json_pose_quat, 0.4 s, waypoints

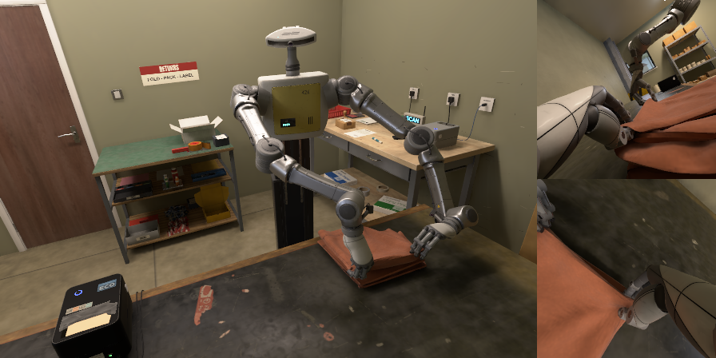R 703 71 66, -42 -8 -91, 87 24 -42, 4, tips 18 44 133, 24 63 135, 6 65 135, -11 59 131. L 679 296 70, 20 -68 -71, -43 59 -68, 1, tips 18 -46 132, 24 -63 135, 7 -63 135, -11 -59 131. Base. Camera 1448 -247 768, -91 7 -42, 11 99 -8
{"right": {"position": [0.703, 0.071, 0.066], "rotation": [0.144, -0.594, -0.775, 0.163], "gripper": 0.004, "thumb": [0.018, 0.044, 0.133], "index": [0.024, 0.063, 0.135], "middle": [0.006, 0.065, 0.135], "ring": [-0.011, 0.059, 0.131]}, "left": {"position": [0.679, 0.296, 0.070], "rotation": [0.008, -0.244, 0.892, -0.381], "gripper": 0.001, "thumb": [0.018, -0.046, 0.132], "index": [0.024, -0.063, 0.135], "middle": [0.007, -0.063, 0.135], "ring": [-0.011, -0.059, 0.131]}, "base": [0.000, 0.000, 0.000]}

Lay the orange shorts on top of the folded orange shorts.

{"right": {"position": [0.703, 0.071, 0.065], "rotation": [0.137, -0.595, -0.776, 0.159], "gripper": 0.000, "thumb": [0.018, 0.055, 0.128], "index": [0.023, 0.056, 0.132], "middle": [0.006, 0.061, 0.133], "ring": [-0.011, 0.060, 0.131]}, "left": {"position": [0.679, 0.297, 0.070], "rotation": [0.009, -0.243, 0.891, -0.383], "gripper": 0.000, "thumb": [0.018, -0.055, 0.129], "index": [0.023, -0.056, 0.132], "middle": [0.007, -0.059, 0.133]}}
